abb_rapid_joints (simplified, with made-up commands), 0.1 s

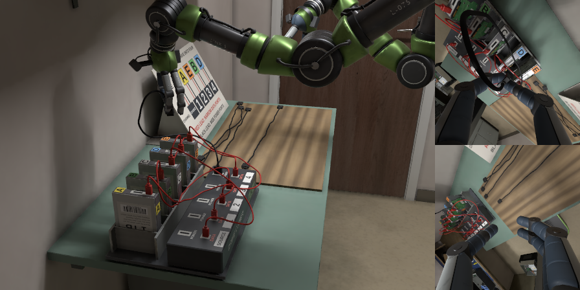R joints 23 -1 131 61 -96 131, 473 -222 314, 25 32 -91, -56 -72 -41, 32, tips 0 -25 146, 12 24 147, -12 24 147. L joints -2 44 66 23 -87 138, 725 161 279, -11 9 -99, 65 -74 -14, 12, tips 0 2 142, 12 -12 143, -12 -42 147. Torso joints 785. Base. Camera 312 1192 690, 25 -87 -43, -96 -27 -2
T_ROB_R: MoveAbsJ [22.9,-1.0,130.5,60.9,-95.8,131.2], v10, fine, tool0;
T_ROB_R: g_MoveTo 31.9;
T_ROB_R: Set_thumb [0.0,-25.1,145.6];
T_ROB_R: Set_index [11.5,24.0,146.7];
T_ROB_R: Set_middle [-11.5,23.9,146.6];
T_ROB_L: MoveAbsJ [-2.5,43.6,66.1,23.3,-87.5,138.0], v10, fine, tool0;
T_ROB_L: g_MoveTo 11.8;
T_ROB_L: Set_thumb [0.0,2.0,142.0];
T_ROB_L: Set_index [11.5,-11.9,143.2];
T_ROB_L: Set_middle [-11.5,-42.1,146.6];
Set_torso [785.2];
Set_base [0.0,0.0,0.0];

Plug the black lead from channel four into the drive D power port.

T_ROB_R: MoveAbsJ [22.1,-0.8,132.2,59.8,-97.1,130.1], v80, fine, tool0;
T_ROB_R: Set_thumb [0.0,-25.5,145.6];
T_ROB_R: Set_index [11.5,23.6,146.8];
T_ROB_R: Set_middle [-11.5,24.2,146.7];
T_ROB_L: MoveAbsJ [-2.7,42.8,59.1,22.1,-81.4,133.0], v300, fine, tool0;
T_ROB_L: g_MoveTo 0.1;
T_ROB_L: Set_thumb [0.0,-20.9,126.1];
T_ROB_L: Set_index [11.5,18.1,125.1];
T_ROB_L: Set_middle [-11.5,-42.4,146.7];
